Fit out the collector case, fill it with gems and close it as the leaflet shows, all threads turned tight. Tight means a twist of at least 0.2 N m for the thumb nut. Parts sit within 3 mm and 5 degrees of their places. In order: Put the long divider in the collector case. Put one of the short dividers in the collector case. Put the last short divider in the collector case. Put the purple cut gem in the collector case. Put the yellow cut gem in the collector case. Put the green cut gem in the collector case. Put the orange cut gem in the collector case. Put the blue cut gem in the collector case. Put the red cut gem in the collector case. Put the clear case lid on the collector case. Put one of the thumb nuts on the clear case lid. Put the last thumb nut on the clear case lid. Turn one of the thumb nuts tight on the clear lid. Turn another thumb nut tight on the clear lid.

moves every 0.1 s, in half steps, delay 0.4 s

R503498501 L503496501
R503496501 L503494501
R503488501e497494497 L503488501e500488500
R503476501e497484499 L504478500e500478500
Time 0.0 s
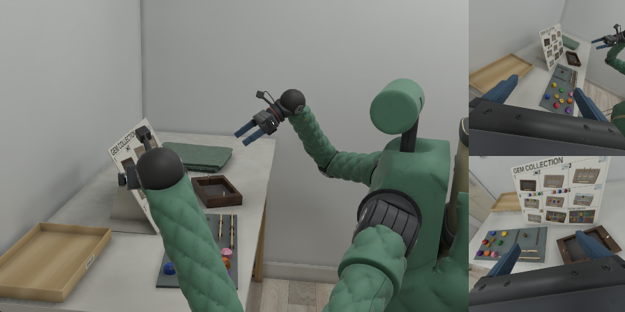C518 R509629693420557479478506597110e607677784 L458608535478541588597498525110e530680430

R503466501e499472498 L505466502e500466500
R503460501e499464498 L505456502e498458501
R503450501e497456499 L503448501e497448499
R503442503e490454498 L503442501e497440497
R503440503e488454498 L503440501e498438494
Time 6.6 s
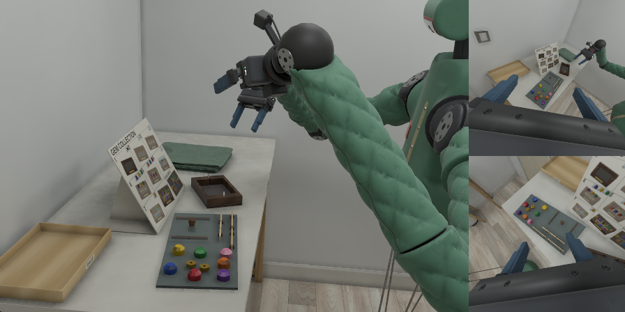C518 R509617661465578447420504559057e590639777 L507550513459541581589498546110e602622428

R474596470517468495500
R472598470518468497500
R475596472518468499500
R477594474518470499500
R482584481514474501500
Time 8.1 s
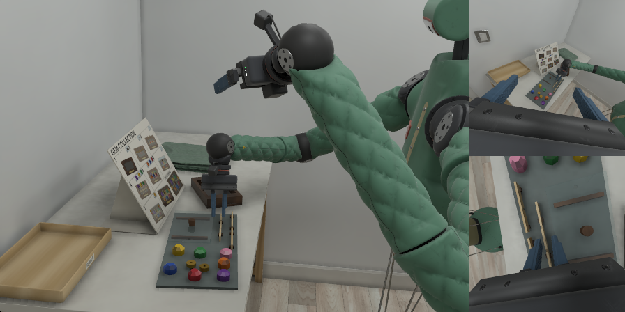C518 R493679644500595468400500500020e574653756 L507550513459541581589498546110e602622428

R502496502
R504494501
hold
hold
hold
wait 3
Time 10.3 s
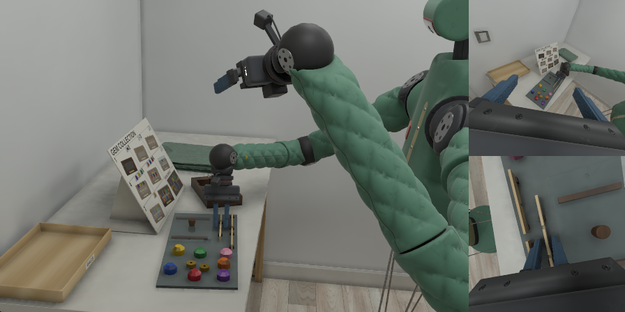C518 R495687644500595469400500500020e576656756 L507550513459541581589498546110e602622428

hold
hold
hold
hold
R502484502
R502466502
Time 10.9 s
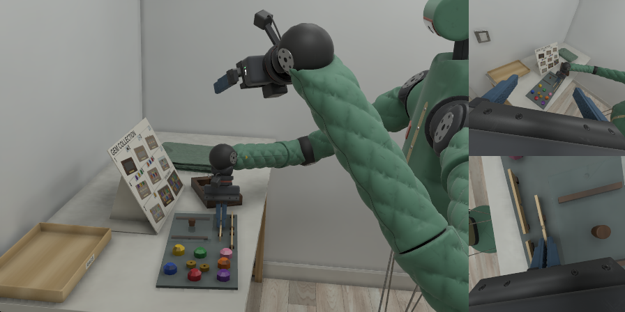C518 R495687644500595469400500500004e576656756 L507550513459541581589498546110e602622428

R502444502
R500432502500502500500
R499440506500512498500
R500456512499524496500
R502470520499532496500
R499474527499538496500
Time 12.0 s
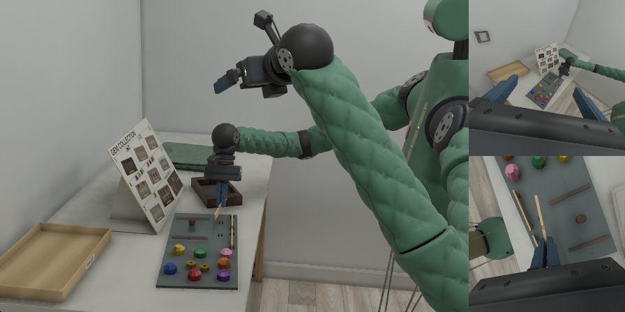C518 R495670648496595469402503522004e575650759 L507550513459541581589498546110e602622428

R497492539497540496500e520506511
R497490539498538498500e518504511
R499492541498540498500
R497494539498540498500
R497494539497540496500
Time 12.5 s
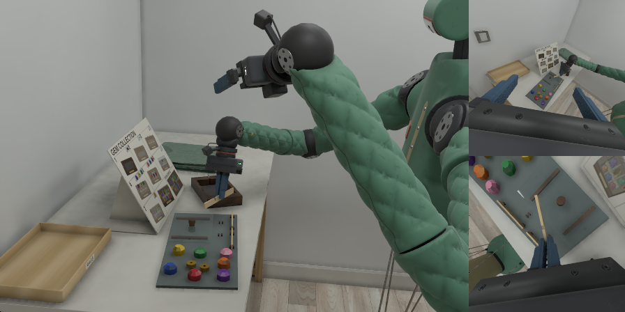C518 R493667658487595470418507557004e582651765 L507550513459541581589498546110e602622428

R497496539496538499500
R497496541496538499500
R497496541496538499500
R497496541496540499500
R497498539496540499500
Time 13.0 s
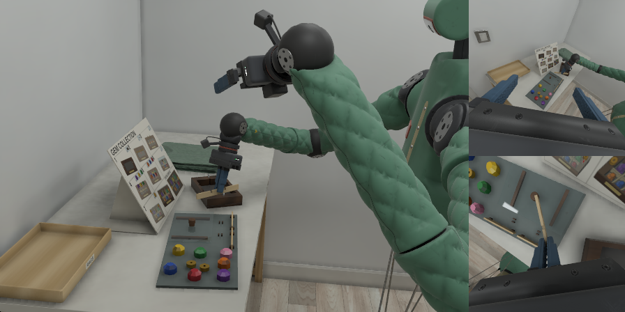C518 R492666667480594473441510580004e587651768 L507550513459541581589498546110e602622428

R497498539496538501500
R497496541496538501500
R498498543496540501500
R497496541496540501500
R497498541496540501500
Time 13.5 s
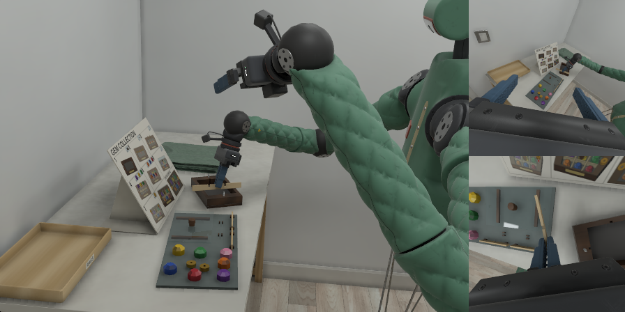C518 R491665677473594478472514595004e594652772 L507550513459541581589498546110e602622428

R497498539496538501500
R497498541496538501500
R498498543496540503500
R500500543496540503500
R499498541496540503500
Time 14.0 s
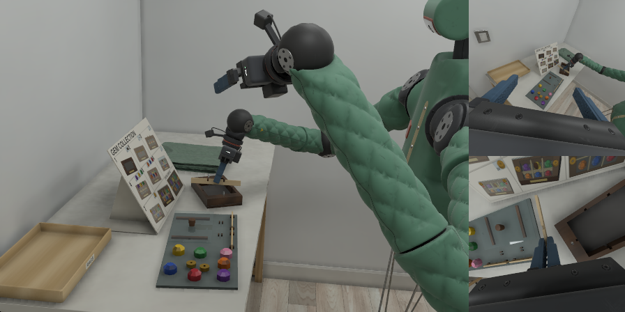C518 R490665688465593486510519598004e600653775 L507550513459541581589498546110e602622428

R497498541496538503500
R498500543496540503500
R500500543496540503500
R499500541499538504500
R499500541499538504500
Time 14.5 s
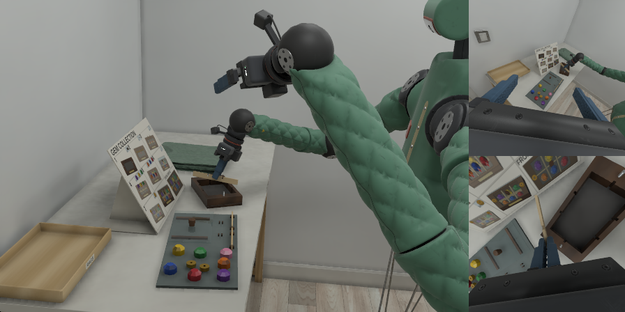C518 R489665698460592496543523587004e604654776 L507550513459541581589498546110e602622428

R500500543498538502500
R500502543496540503500
R499504541499538504500
R499506541499538504500
R500506535499534504500
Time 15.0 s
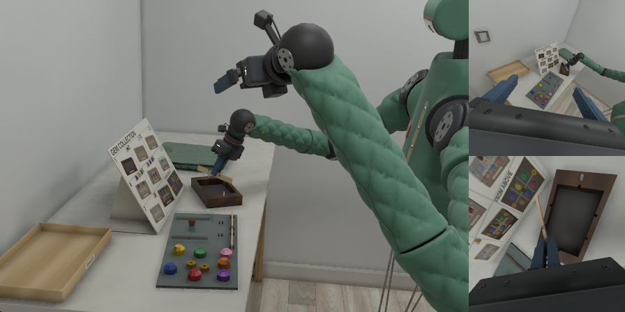C518 R488666708458591507568526569004e607656776 L507550513459541581589498546110e602622428

R501508530499528504500e496500499
R502514520501522504500e495490507
R502520514500516502500e495488507
R503522506500508500500e496498499
R503518504e497504496
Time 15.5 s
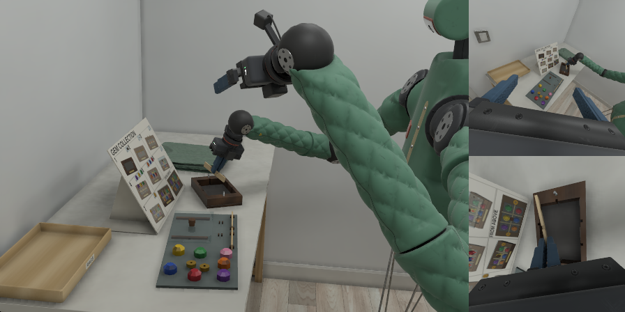C518 R487668719460590520587530540004e609659775 L507550513459541581589498546110e602622428

R502510502
hold
hold
hold
hold
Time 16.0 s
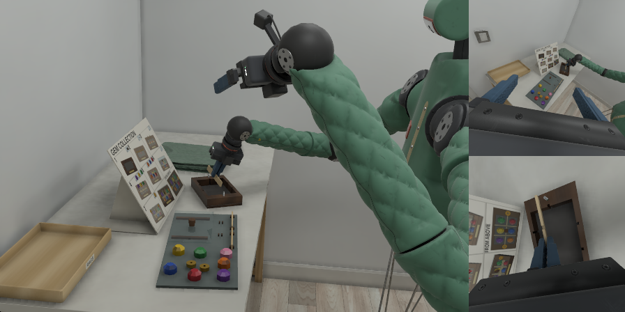C518 R487673721461589524590531531004e609657776 L507550513459541581589498546110e602622428

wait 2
R508498499
R514500498
R512508500
R506514501
R502518502
R502518502
R502516502
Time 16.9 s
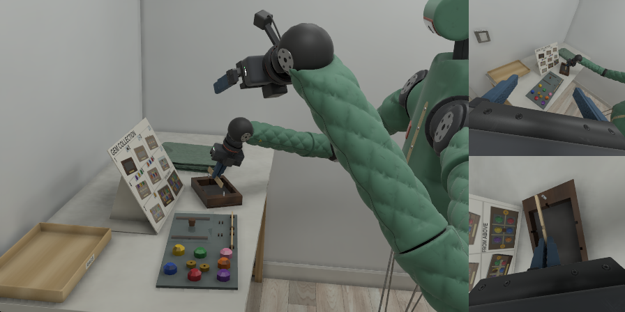C518 R489674721461589524590530532004e611658777 L507550513459541581589498546110e602622428

R502514502
R502508500
R502504500
R502502500
R504502499498502500500
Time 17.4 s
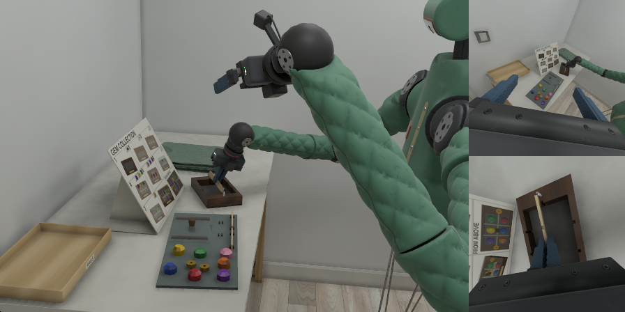C518 R489678721461589524590530532004e612659776 L507550513459541581589498546110e602622428

R504504497496500501500
R504504497496500499500
hold
R502502500498500498500
R504502499498500500500
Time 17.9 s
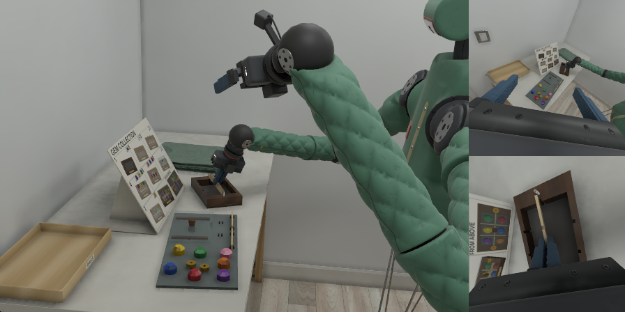C518 R489680720461589523590531531004e612659776 L507550513459541581589498546110e602622428

R504502501
R507502503
R507502503499500496500
R507500503503500491500
R504500501504500487500
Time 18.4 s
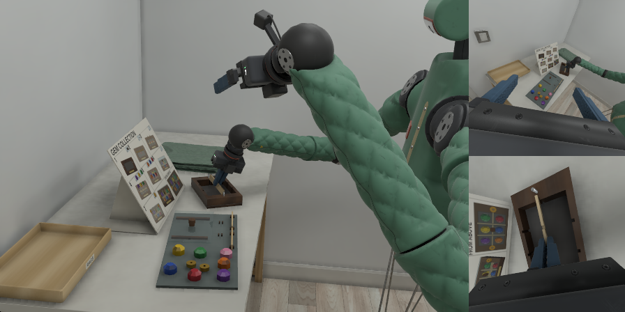C518 R489680720462590521590531530004e613660776 L507550513459541581589498546110e602622428

R502500502505500483500e461480497
R500502500506500479500e450462503
R500504502508500476500e446456504
R500506500508500476500e445462500
R500508502506500479500e451470497
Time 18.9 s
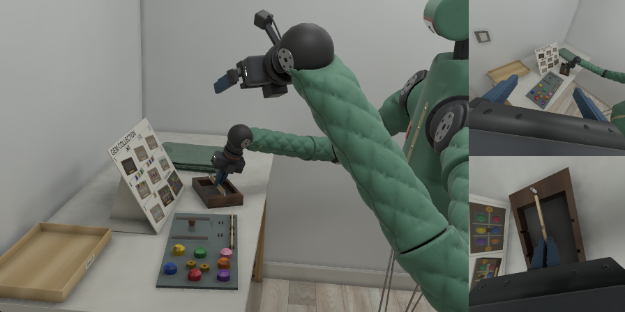C518 R490681720468592523592525530004e609658776 L507550513459541581589498546110e602622428

R498510502505500483500e458478493
R500512502502500489500e473484495
R502514502e486488499
R502514502500500500500e493496497
R502514502
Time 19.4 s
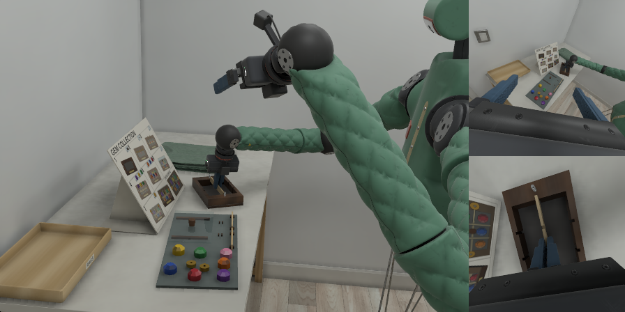C518 R490683720487595529595503531004e598648777 L507550513459541581589498546110e602622428

hold
hold
R502500502500500500514
hold
hold
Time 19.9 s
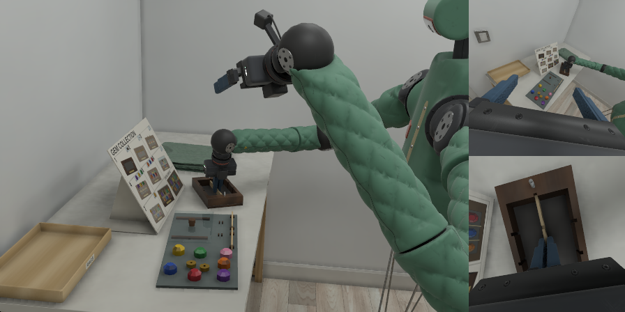C518 R490686720490595530595500531004e597647777 L507550513459541581589498546110e602622428

hold
hold
hold
hold
hold
R502484500e487482504
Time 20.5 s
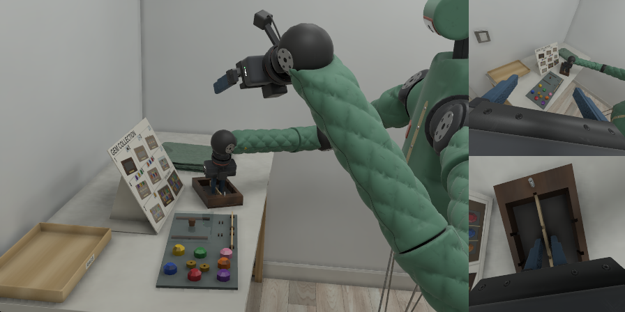C518 R490687720490595530595500531018e597647777 L507550513459541581589498546110e602622428

R502466502e480460514
R500442502e480460512
R502432500500498500500e478456512
R501438496500488500500e480450514
R502452489500476500500e486458513
R504464477498466500500
R505472469498462500500
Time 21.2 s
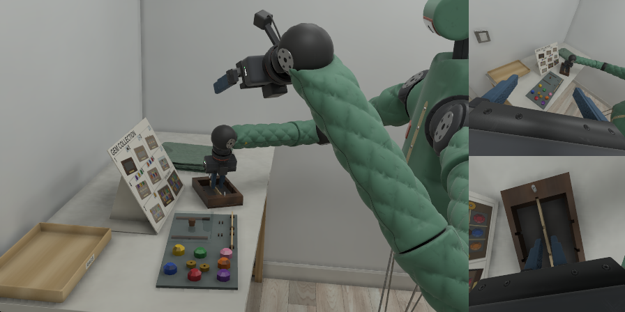C518 R490681720490595530595500531018e595640780 L507550513459541581589498546110e602622428

R505476460500462500500
R507480458500462500500
R506484456498460500500
R506488456498460500500
R508492454500460500500
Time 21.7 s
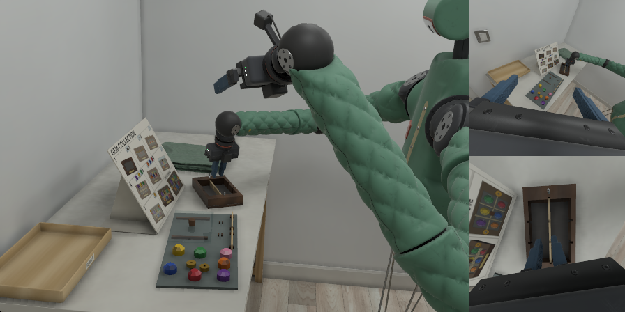C518 R490668714482595526584500555018e593631783 L507550513459541581589498546110e602622428

R508492454500462500500
R508492452500462500500
R508492452498462500503
R508496452498460500500
R508496454500460500500
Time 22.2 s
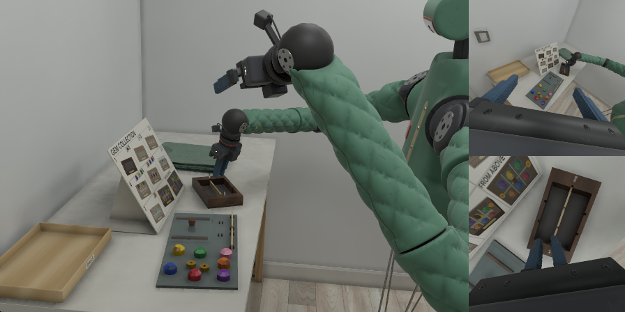C518 R491666702475595519559500580018e591630783 L507550513459541581589498546110e602622428

R510496454500460500500
R510496454500462500500
R510498454498462500500
R508498452498460500500
R510498452500460500500e480498489
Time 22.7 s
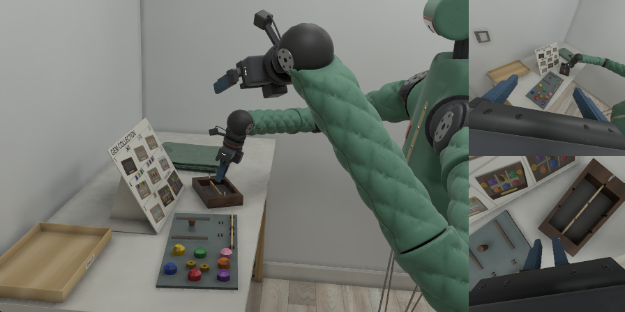C518 R493665691470595510531500595021e589630781 L507550513459541581589498546110e602622428

R510498454500462500500
R510496454500462500500
R510498454498460500500
R512498453498460500500
R510498454500462500500
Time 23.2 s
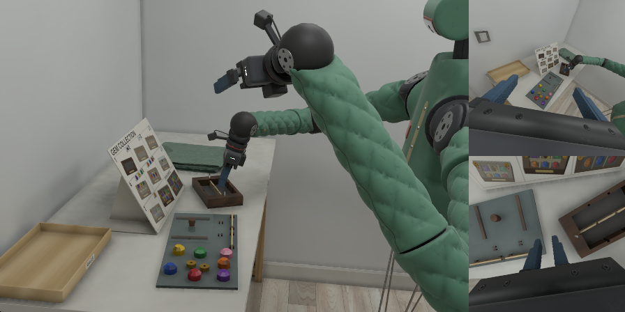C518 R495665677469595498493500600021e585629779 L507550513459541581589498546110e602622428

R512496451500462500500
R510496452500460500500
R512498453498460500500
R512498453498460500500
R512500453500460500500
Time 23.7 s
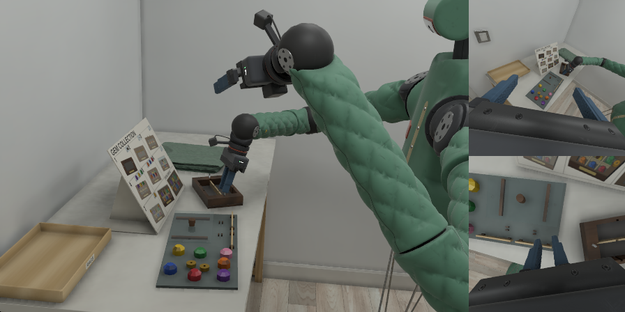C518 R497665665471595488462500592021e581630776 L507550513459541581589498546110e602622428

R510500455500462500500
R512502455500462498500
R512502455500462500500
R512502455500462500500
R512502455498460500500
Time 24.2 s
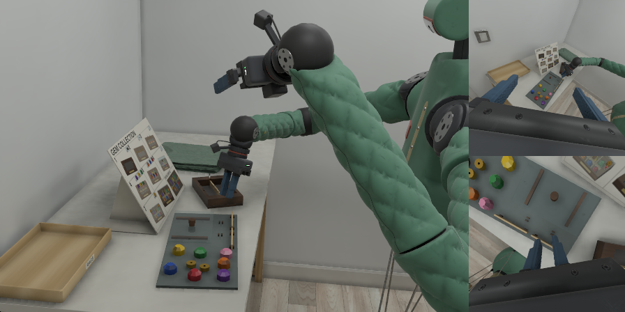C518 R499665652477595479431500573021e575631771 L507550513459541581589498546110e602622428

R512504455498460500500
R512508455500462500500
R513512457500462500500
R513514461500462500500
R511516470500466500500
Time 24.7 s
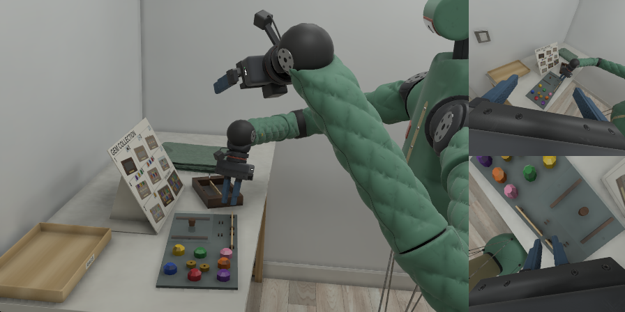C518 R501666640486595472411500545021e569632765 L507550513459541581589498546110e602622428

R508518476500472500500
R506524487498478500500
R505528495498484500500
R504524499500492500500e497506492
R504518501
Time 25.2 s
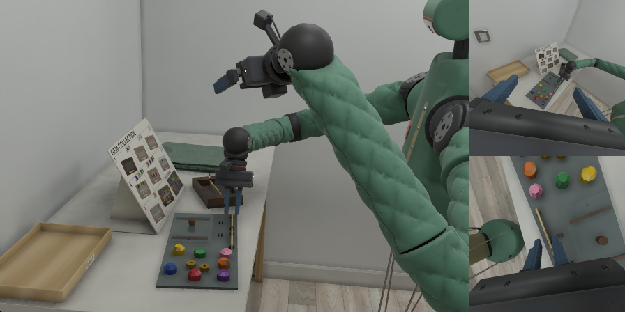C518 R504670629496595470401500512021e562633758 L507550513459541581589498546110e602622428

R502510502
hold
hold
hold
hold
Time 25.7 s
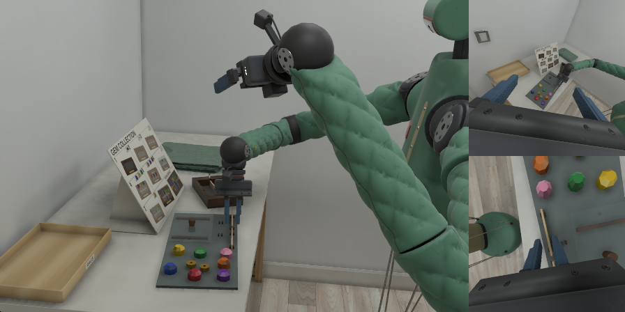C518 R504676627500595469400500500021e562635756 L507550513459541581589498546110e602622428

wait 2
R502504502
R502512502
R503520504
R501526504498498500500
R501526504
R502524502
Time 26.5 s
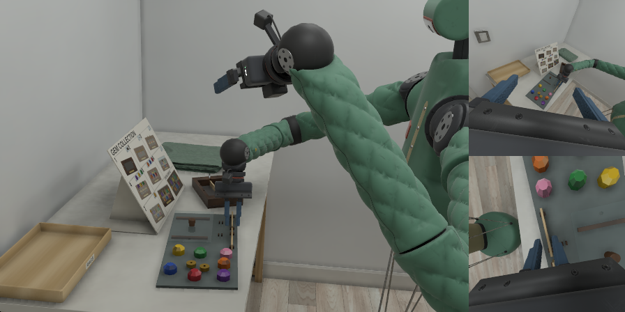C518 R504679627500595469400500501021e562636756 L507550513459541581589498546110e602622428

R504518501
R502514502
R502508502500500502500
R502504502
R502500502
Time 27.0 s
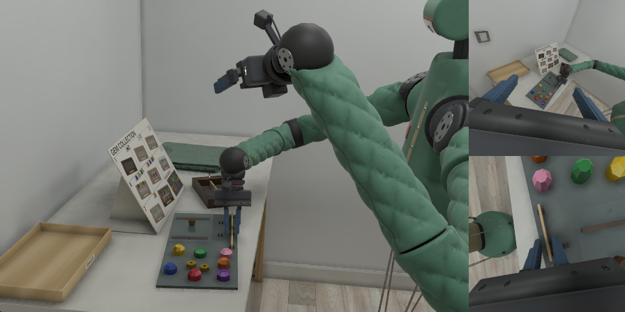C518 R504685628501595468400501500021e564639756 L507550513459541581589498546110e602622428

hold
R502498502500500500479
hold
hold
hold
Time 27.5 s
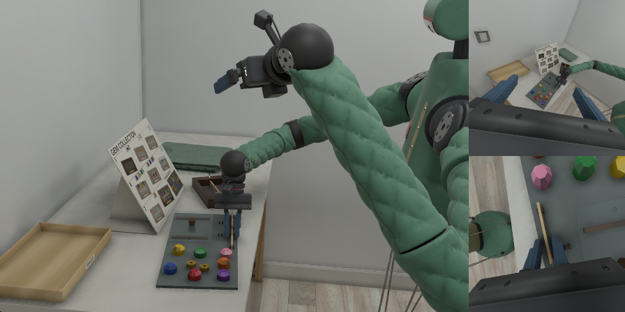C518 R504687628500595469400500500021e564640756 L507550513459541581589498546110e602622428

hold
hold
hold
hold
R502482500
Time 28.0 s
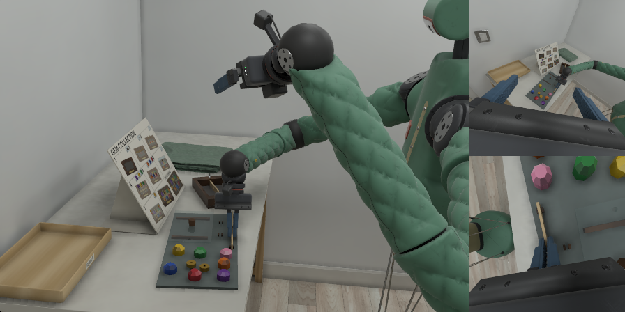C518 R504687628500595469400500500004e564640756 L507550513459541581589498546110e602622428

R502464500
R502442502
R501432506500502500500
R497426519500510502500
R495432538499522504500
R492448567499530508500
R488462590499534508500
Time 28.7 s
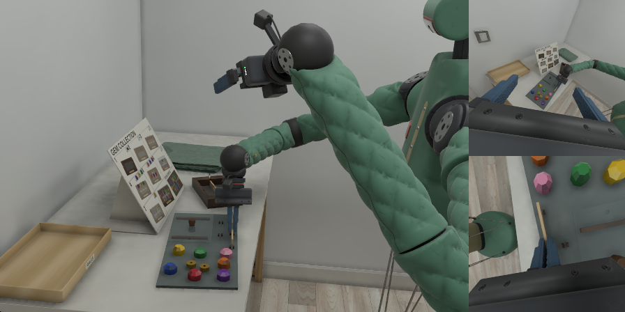C518 R504679628500595469400500500004e563636757 L507550513459541581589498546110e602622428

R486474602499536508500
R484482604502536510500
R484490604502536510500
R486494602502536510500
R486496604504536509500e555478545
